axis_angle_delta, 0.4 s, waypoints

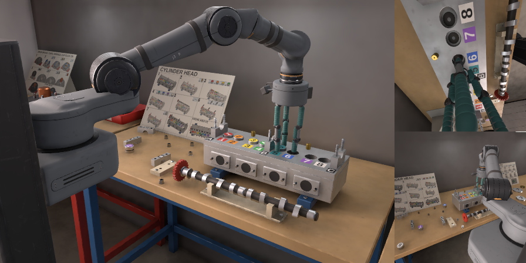R 641 -264 952, 1 0 -100, -86 -51 -1, 41. Base. Camera -318 -641 1359, 75 56 -34, 60 -80 0

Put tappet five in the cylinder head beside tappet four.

position: 0.0 0.1 -0.1; gripper: 5.6
base: 0.0 0.0 0.0
